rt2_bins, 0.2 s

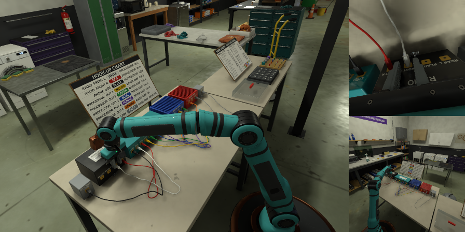R 872 158 66, 10 -3 -99, 31 95 0, 27. Base. Camera 362 739 815, 27 -78 -57, -96 -29 -5

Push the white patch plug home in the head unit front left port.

0 127 128 115 128 128 128 193 128 128 128
